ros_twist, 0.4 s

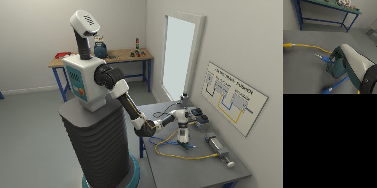R 247 -588 34, 9 -33 -94, -96 -26 0, 0, tips 17 36 106, 19 54 108, 7 45 63, -10 41 56, -22 41 51. Base. Camera -447 -729 892, 66 51 -55, 61 -79 -1

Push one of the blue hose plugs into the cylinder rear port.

twist: {linear: {x: 0.031, y: 0.010, z: 0.007}, angular: {x: 0.21, y: -0.11, z: 0.43}}
gripper: {position: 0.000}
thumb: {thumb_x: 0.000, thumb_y: 0.000, thumb_z: 0.000}
index: {index_x: 0.000, index_y: 0.000, index_z: 0.000}
middle: {middle_x: 0.000, middle_y: 0.000, middle_z: 0.000}
ring: {ring_x: -0.002, ring_y: 0.004, ring_z: -0.001}
little: {little_x: 0.000, little_y: 0.000, little_z: 0.000}
cmd_vel: {linear: {x: 0.000, y: 0.000}, angular: {z: 0.000}}
